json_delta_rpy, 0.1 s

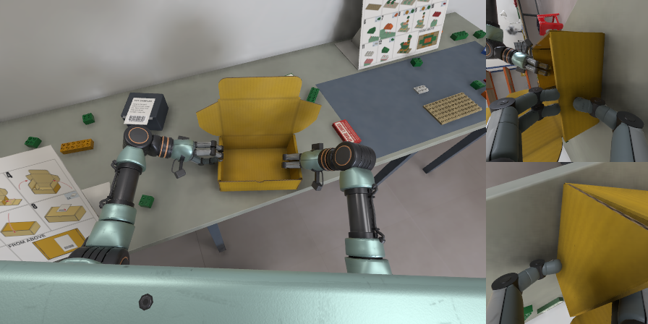R 505 -141 20, 41 44 -80, -24 90 38, 17, tips 0 -15 128, 12 21 128, -12 15 130. L 486 81 62, 8 -90 -44, 11 44 -89, 16, tips 0 17 128, 12 -17 130, -12 -16 130. Base. Head 2 60. Camera 115 1 683, 50 2 -87, 3 -100 0

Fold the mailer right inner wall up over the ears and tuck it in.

{"right": {"position": {"x": 0.0, "y": 0.2, "z": 0.6}, "rotation": {"roll": 0.9, "pitch": 0.1, "yaw": 0.6}, "grip": 0.00, "middle": {"middle_x": 0.0, "middle_y": -1.0, "middle_z": 0.1}}, "left": {"grip": 0.01}}
